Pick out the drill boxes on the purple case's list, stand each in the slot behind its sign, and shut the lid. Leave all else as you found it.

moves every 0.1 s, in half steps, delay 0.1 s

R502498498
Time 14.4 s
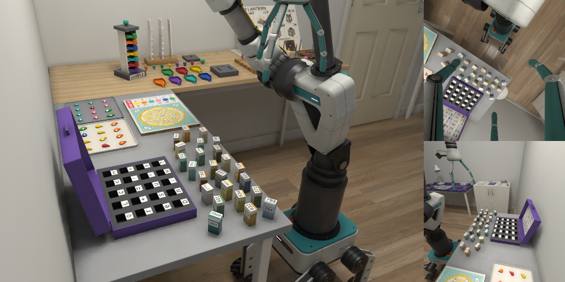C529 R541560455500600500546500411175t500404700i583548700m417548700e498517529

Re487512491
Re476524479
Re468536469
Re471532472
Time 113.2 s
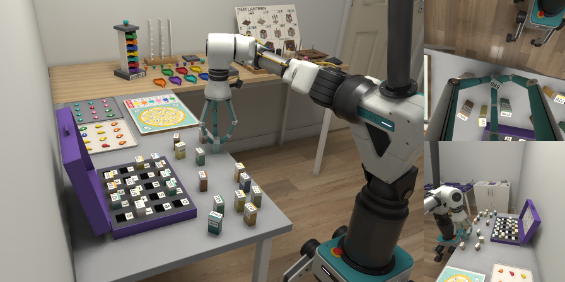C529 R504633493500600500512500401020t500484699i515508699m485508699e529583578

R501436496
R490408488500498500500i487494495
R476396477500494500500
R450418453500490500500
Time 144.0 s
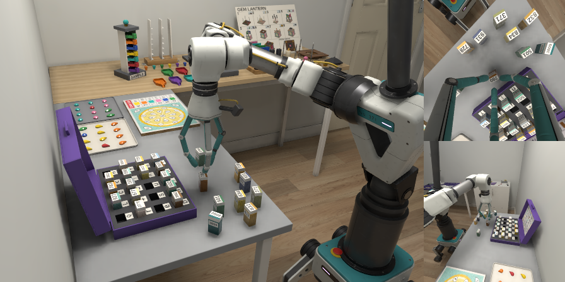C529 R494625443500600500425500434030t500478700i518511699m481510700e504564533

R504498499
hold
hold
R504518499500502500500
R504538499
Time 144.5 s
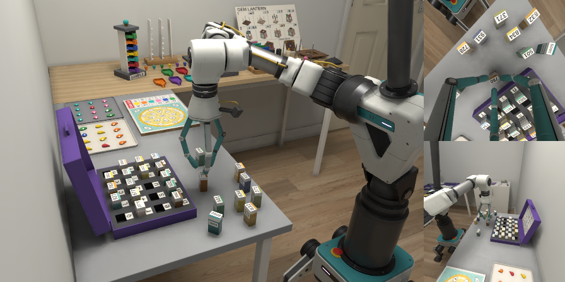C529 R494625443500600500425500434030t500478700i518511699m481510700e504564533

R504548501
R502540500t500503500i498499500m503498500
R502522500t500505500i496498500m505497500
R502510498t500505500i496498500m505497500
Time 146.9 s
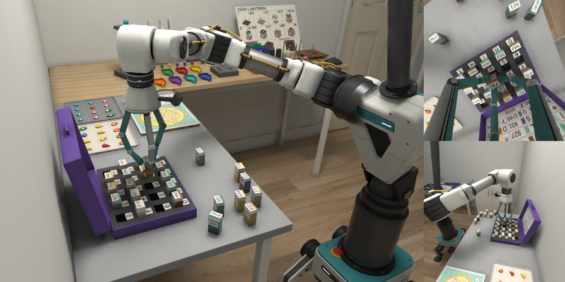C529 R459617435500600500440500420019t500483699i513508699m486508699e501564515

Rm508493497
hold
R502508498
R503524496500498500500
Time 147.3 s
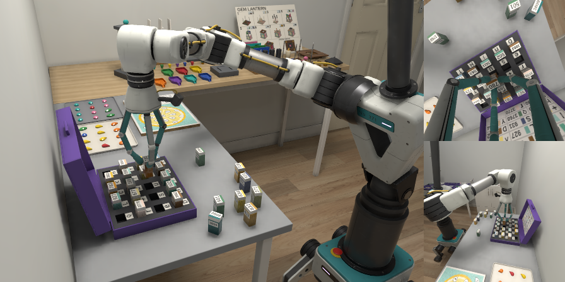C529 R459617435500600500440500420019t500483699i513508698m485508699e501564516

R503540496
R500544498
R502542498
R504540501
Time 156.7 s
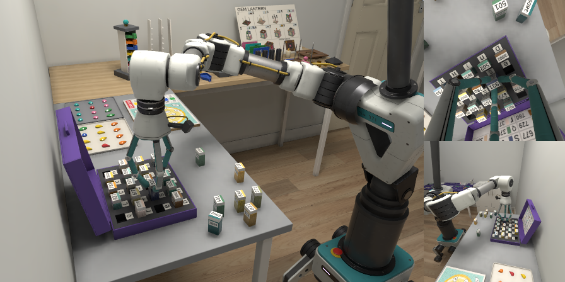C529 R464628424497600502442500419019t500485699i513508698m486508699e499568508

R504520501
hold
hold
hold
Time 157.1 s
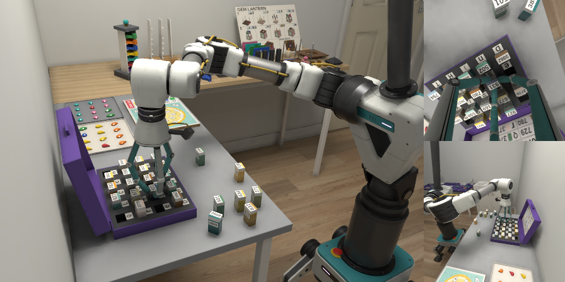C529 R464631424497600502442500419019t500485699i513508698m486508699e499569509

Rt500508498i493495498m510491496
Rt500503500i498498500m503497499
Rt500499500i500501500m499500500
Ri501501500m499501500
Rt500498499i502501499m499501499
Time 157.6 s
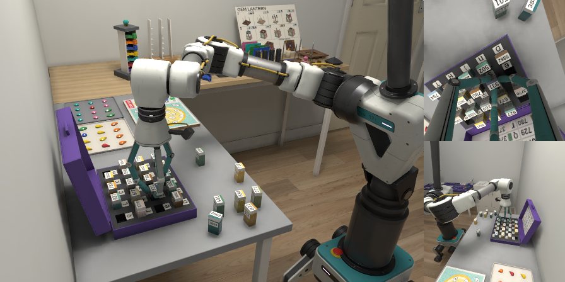C529 R464631424497600502442500419022t500483699i514509699m484509700e499569509

Rt500498500m498501500
Rt500498500i502501500
Rt500498500
R502492498t500498500i502501501
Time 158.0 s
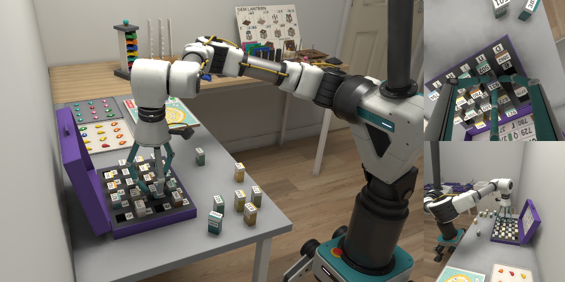C529 R464631424497600502442500419026t500481699i516510698m482510700e499569509

R504468499e504484493
R513444498500502500500i502501501
R545436501500506500500
R583446503500510500500t500499500
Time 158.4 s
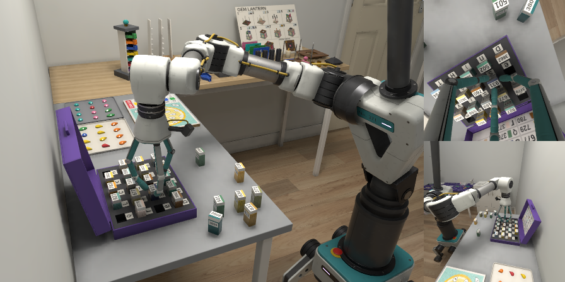C529 R464628424497600502441500419028t500479699i518511699m482510700e499567509

R615470505500512500500m499500500e508480532
R631486507498514498500e507482534
R640496506498514498500
R642502507499514496500
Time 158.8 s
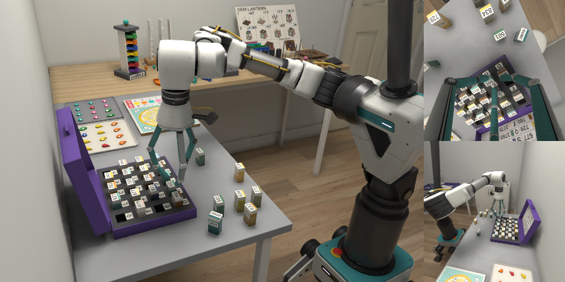C529 R480621425497600501436499423030t500478699i518511699m481510700e501562513

R642502507499514496500
R641504509499514496500e506488511
R639502508498514498500e509480508
R637502508498512498500e508480500
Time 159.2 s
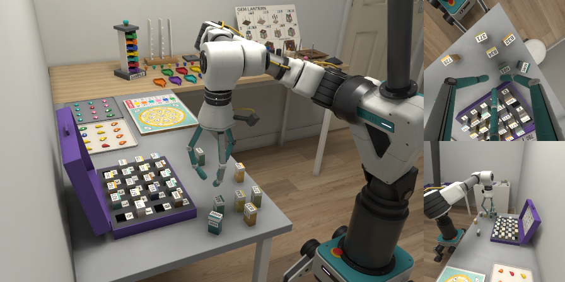C529 R503622426498600501430499428030t500478699i518511699m481510700e502560516

R625502505499512496500e507480495
R607506504501510496500
R569510502
R536512501
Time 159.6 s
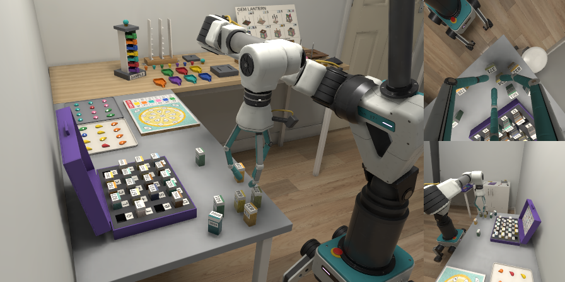C529 R524623427499600500425499433030t500478699i518511699m481510700e504555515

R514510501
hold
hold
hold
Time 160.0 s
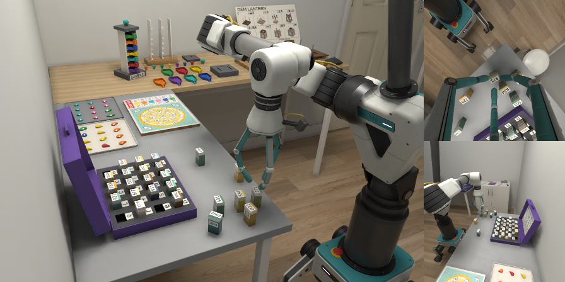C529 R529625427500600501425500434030t500478699i518511699m481510700e504555514

R502520498498504500500
R502540498498508500500
R504548499500508500500
R502538498t500502500i498498500m503499500
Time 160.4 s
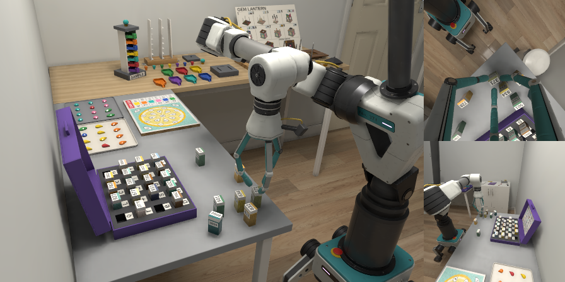C529 R529630427500600500422500437030t500478699i518511699m481510700e503558515

R504522499t500504500i496497500m505498500
R502510498i496497500m505498500
Rt500504501i496498500m503498500
Rt500499500i499500499
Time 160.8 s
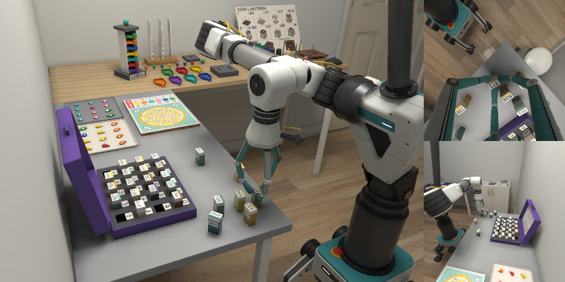C529 R529633427500600500422500437022t500482699i515508700m485509700e502559514

Rt500504498i494497497m507495497
R502492500t500508497i489494496m512492495
R502464500t500511497i488493496m514492495
R500430498t500510497m513492495e513468507
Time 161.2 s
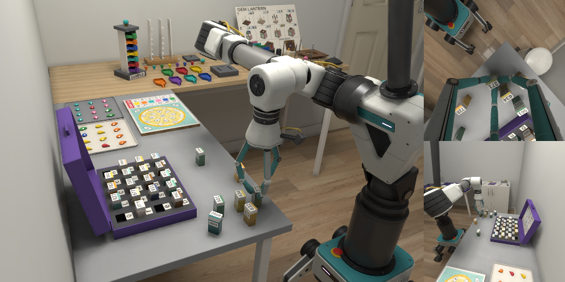C529 R529633427500600500422500437019t500483699i513507698m487508699e502559514

R483402494500496500500
R459396490500492500500
R422422480500488500500
R391456474500486500500
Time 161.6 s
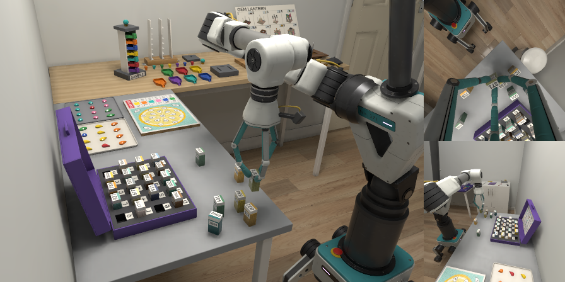C529 R525618426500600500424500435018t500483699i512507698m487508699e504554515

R372482468500484500500e488526479
R364494468500484500500e487528475
R362498468500484502500e488526469
R362500468500484502500e490524461
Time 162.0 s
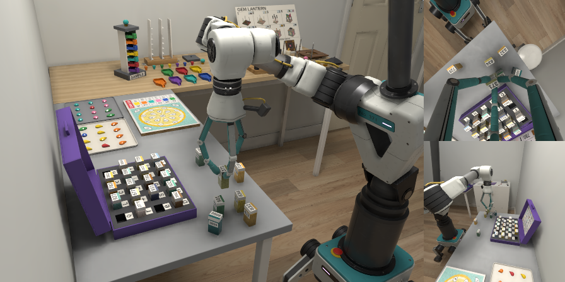C529 R504614421501600500430501429018t500483699i512507698m487508699e503556512

R364500468500484502500
R366498466500484502500m512490495
R377500471499484504500
R395502474501486504500
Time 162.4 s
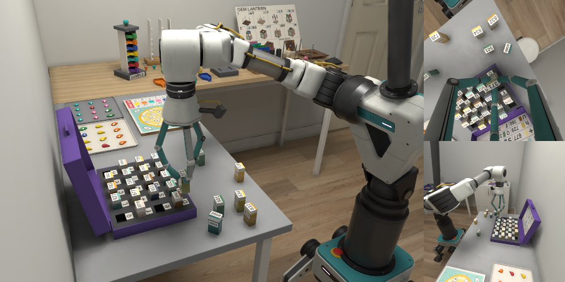C529 R480615416502600500437501423018t500483699i512507698m487508699e501560505

R434506484
R467510491
R492510498
hold
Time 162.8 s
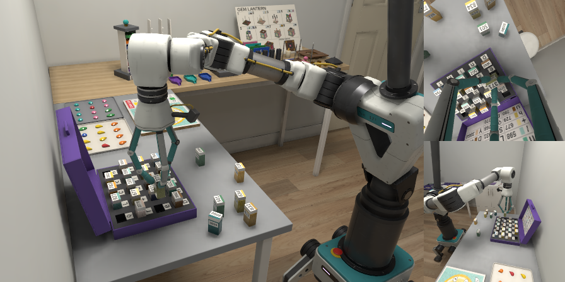C529 R469616413500600501441501420018t500483699i512507698m487508699e501562497

hold
Rt500510497i491493497
hold
hold
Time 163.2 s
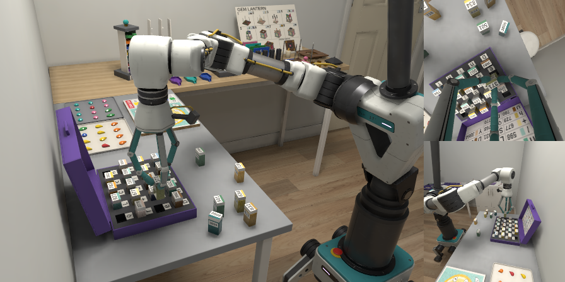C529 R469617413500600500441500420018t500483699i513507699m487508699e501563498

R503516496500502502500e498504498
R501534494500504502500
R501546494
R503546496
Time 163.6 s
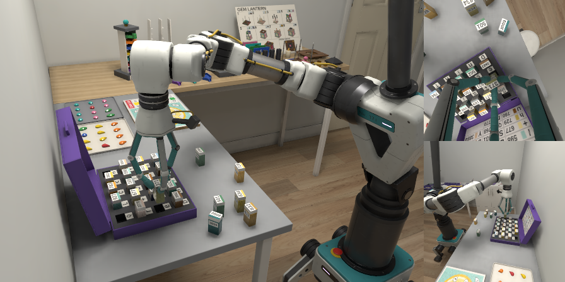C529 R468621413499600500439500420018t500483699i513507699m487508699e500564498

R502542498
R504536499
R504534499
R502528498
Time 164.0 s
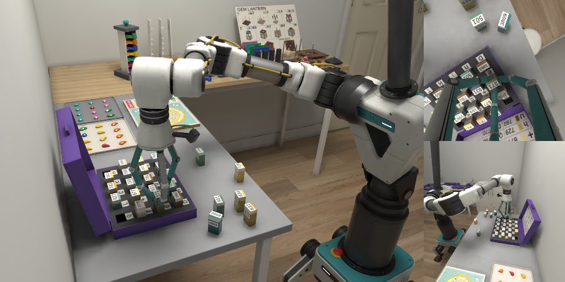C529 R468628413499600500439500421018t500483699i513507699m487508699e500567499

R502518500
hold
hold
hold
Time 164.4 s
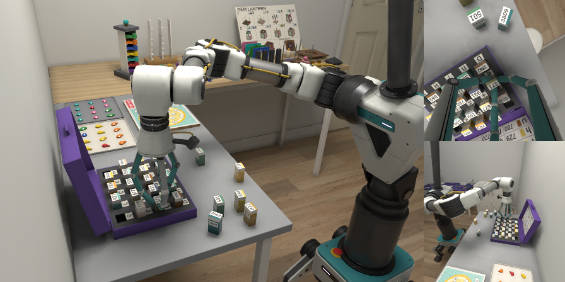C529 R468631413499600500439500421018t500483699i513507699m487508699e499569499

R504498499t500507497i493495497m509492496
Rt500503499i498498499m503497499
Rt500499500i501500500m499500500
Ri501501500m499501500
Rt500499500i502501500m499501500
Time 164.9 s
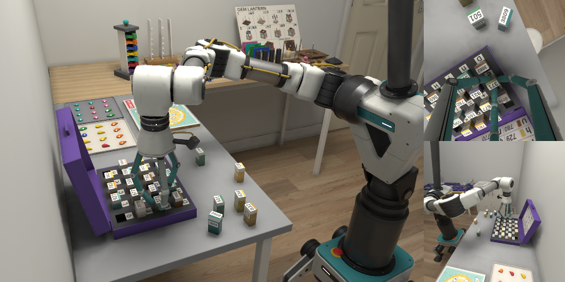C529 R468631413499600500439500421021t500481699i514507699m485508699e499569499

Rt500498500i502501500m498501500
Rt500498500i502501500
Ri502501500m498501500
R502492500i503502500m498501500
R502468500t500500501
R506442509t500499501
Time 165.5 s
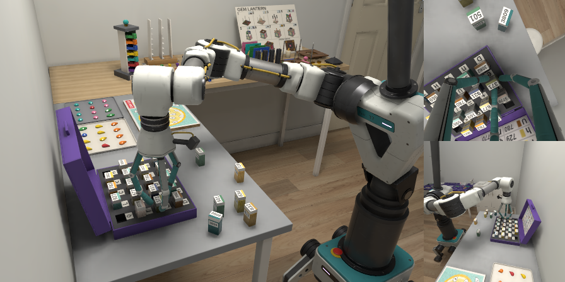C529 R468630413499600500439500421029t500479699i518510699m482511700e499569499

R519436539i501501501e505472534
R531448576500498500500e505476577
R541470608
R548486624500496498500
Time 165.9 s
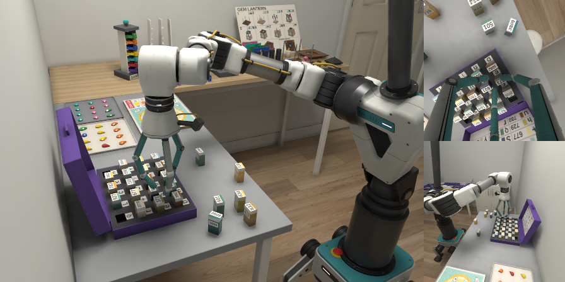C529 R471622420499600500440499420030t500478700i519511700m482511700e500565504

R551498629
R553502631500496498500
R553502631e527518628
R553502629500496498500e535516626
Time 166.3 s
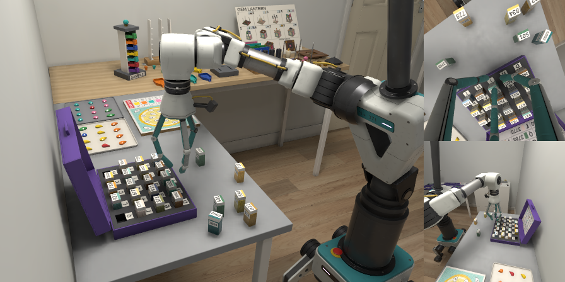C529 R479622441499600500441499419030t500478700i519511700m482511700e502566527

R553502629
R552502627502496498500
R548502616
R539504598
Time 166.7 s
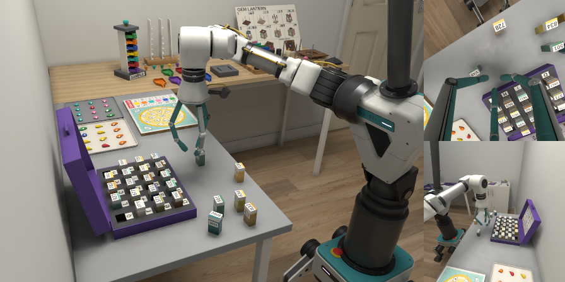C529 R489623466499600500443499418030t500478700i519511700m482511700e511570553

R526508562
R516512532
R507510507
hold
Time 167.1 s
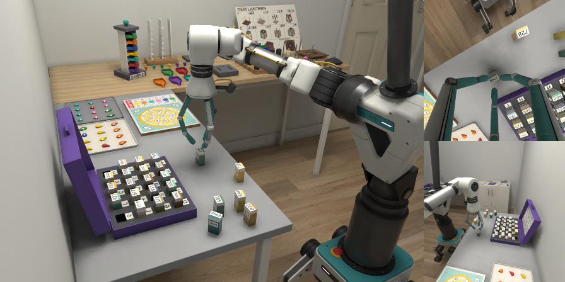C529 R492624474500600500443500418030t500478700i519511700m482511700e515573560

R502500498
hold
hold
R504520499
R504538499500502500500
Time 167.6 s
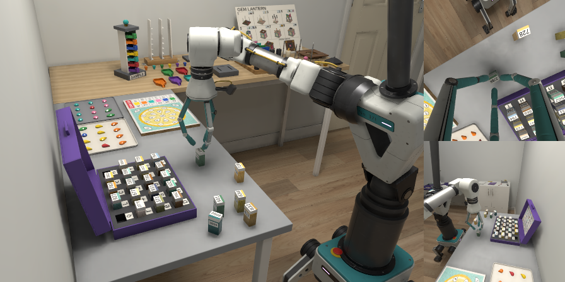C529 R492625474500600500443500418030t500478700i519511700m482511700e515573560

R504546501
R502538500t500503500i497499500m502498500
R502522500t500505500i495497500m504497500
R502510498t500505500i495497500m504498500
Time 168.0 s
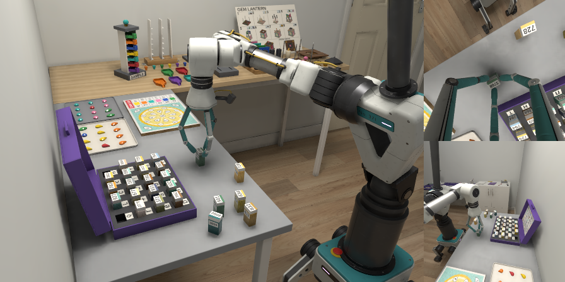C529 R492632474500600500442500418027t500480700i517510700m483510700e515576561

Rt500502499i497498499m502499499
Rt500505498i494496497m507496497
Rt500509496i489494495m512492495
R502492500t500511496i488493495m513492495
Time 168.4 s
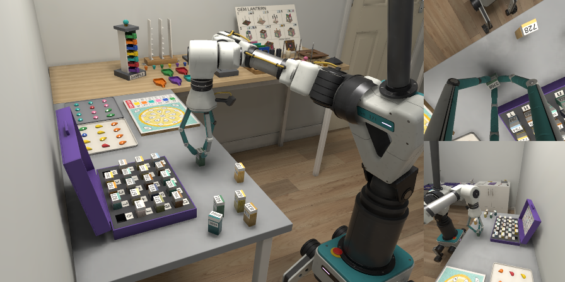C529 R492633474500600500442500418020t500483699i513507699m485509699e515577561

R502464500t500510497i489494496
R501434496t500509498m513491496e501474496
R493404482
R483394464
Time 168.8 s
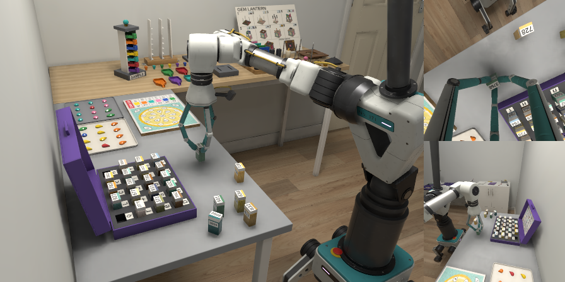C529 R492627474500600500442500418018t500484699i513507698m486509699e515575561

R463418433500502500500
R446450407
R433480388e453474388
R428494381e457480383
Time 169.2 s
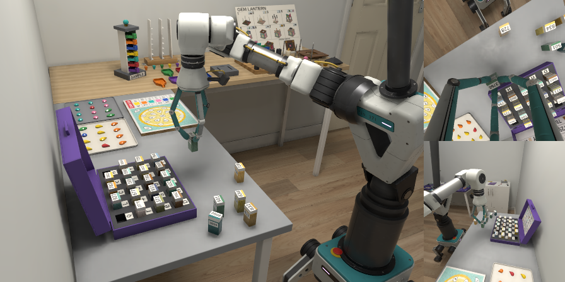C529 R485615463500600500442500419018t500484699i513507698m486509699e510568550

R428498381m512490495e463484382
R428498381e468488377
R428498381
R428498381
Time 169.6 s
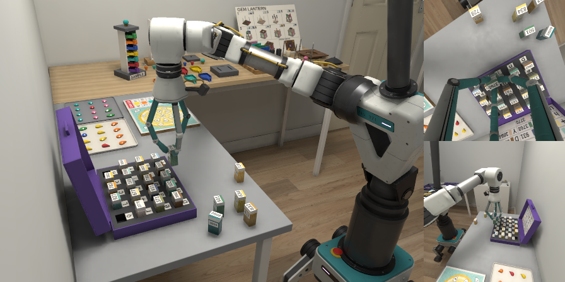C529 R472615443501600500442501419018t500484699i512507698m486508699e503564530

R429500379
R429500379500502502500
R428500381i490495497e507502344
R430498384e521504337
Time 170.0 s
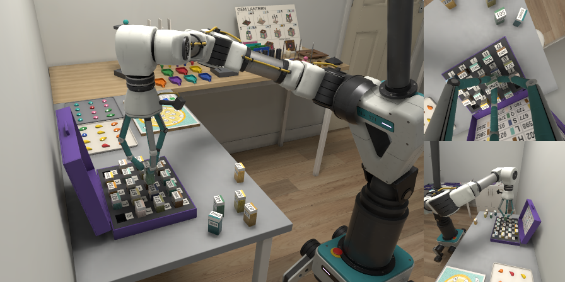C529 R460615423501600501441501419018t500484699i512507698m486508699e500563506

R436496395e534504335
R447498410
R467504442
R487512473
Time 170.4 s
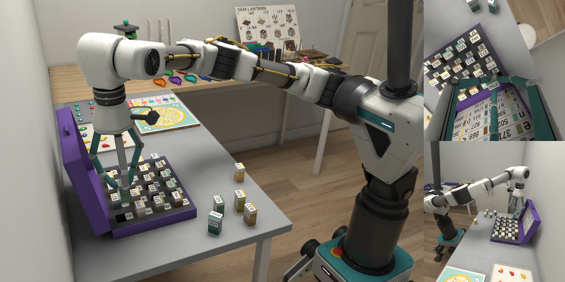C529 R448615405501600501441501419018t500484699i512507699m486508699e506563473

hold
R502506502
R502500500498500502500
R504498499
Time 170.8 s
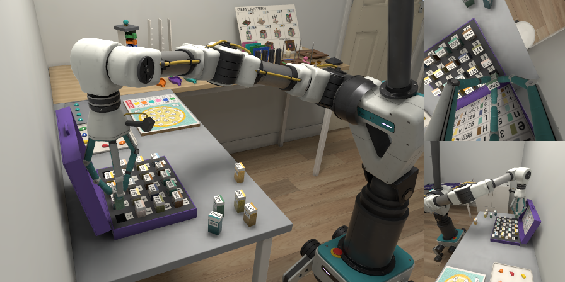C529 R447617404500600500441501419018t500484699i512507699m486508699e506564473

hold
Ri491495497m513490494
hold
R504508499502500502500
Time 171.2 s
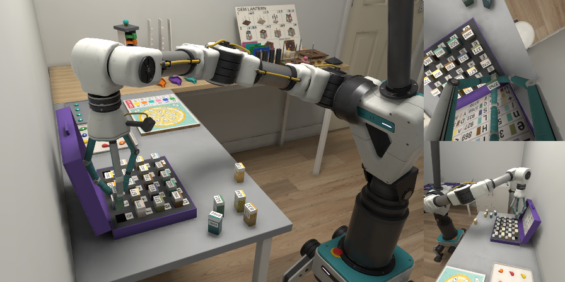C529 R447617404500600500441500419018t500484699i512507699m486508699e506564474

R507526497503498505500
R507540497503498505500
R504546499
R504542501
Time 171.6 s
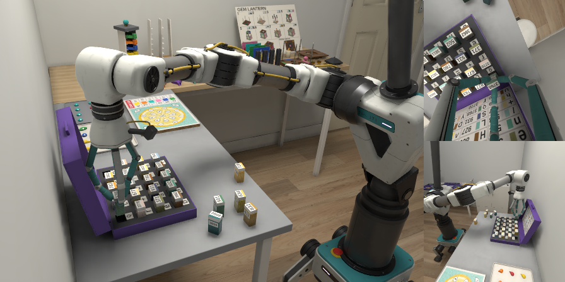C529 R447623404498600501442500419018t500484699i513507699m486508699e504567475

R504540499
R504536501
R504532501e496516499
R504524501
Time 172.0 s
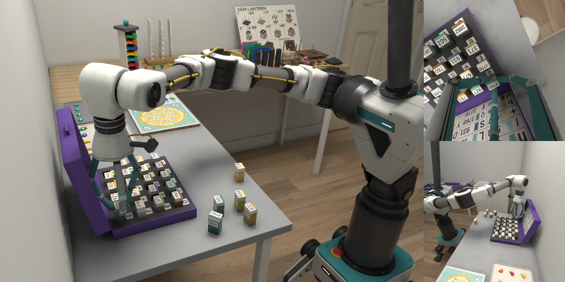C529 R447629403498600501442500419018t500484699i513507699m486508699e503570477

hold
hold
R504500499
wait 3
Rt500508498i494496498m509492496
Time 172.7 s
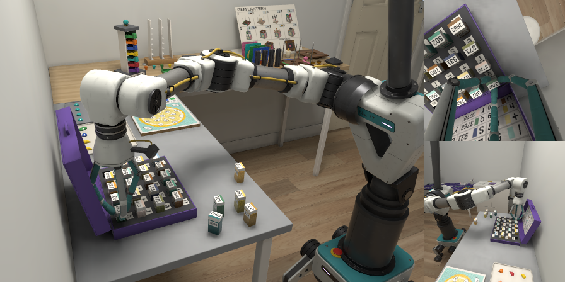C529 R448631403498600501442500419019t500484699i513507699m485508699e503571478

Rt500503499i498499499m503497499
Rt500499500i501500500m499500500
Rt500499500i501501500m499500500
Rt500498500i502501500m499501500
Rt500498500i502501500m499501500
Rt500498500i502501500m499501500
Ri502501500
R504492501t500499500i502501500m499500500
R504468501500508500500t500499500i502501500m499501500
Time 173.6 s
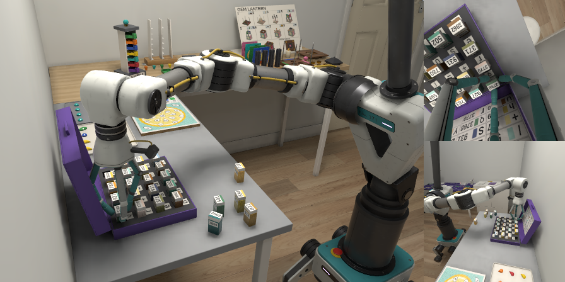C529 R448631403498600501442500419026t500480699i516509699m483510699e503571478

R510444500500520500500
R539436500500542502500t500499500
R571446500500560502500i501501500
R598468500500574502500e493474552
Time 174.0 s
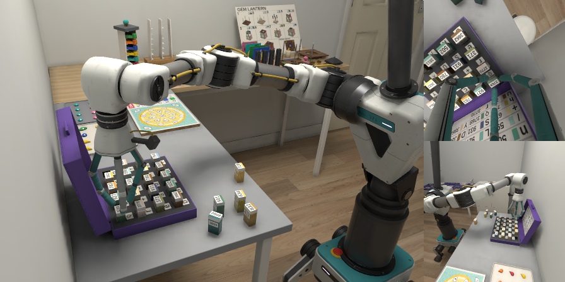C529 R450624403498600501431499428029t500479699i518510699m482511699e504568477

R610486500498578500500i501500500e492480551
R616498499498580498500e495480546
R618502500498580498500e498480540
R618502500498580498500
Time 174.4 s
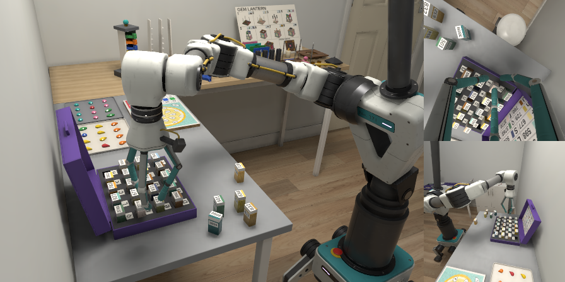C529 R468621403498600501407498464030t500479699i519511699m482511699e502563487

R618502500498580498500
R618502500498580498500
R616504499498580498500
R610502500498576498500e507476514
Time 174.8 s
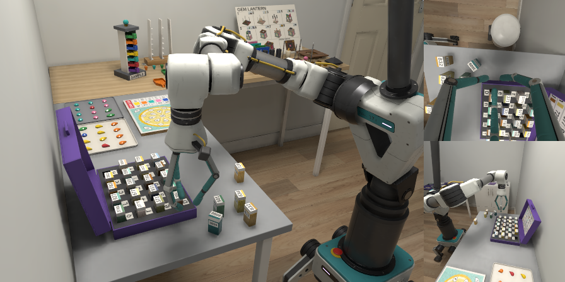C529 R487622403499600501400499509030t500479699i519511699m482511699e503559493

R600504500498568498500e508476510
R569508500498546498500
R537514499
R513512498
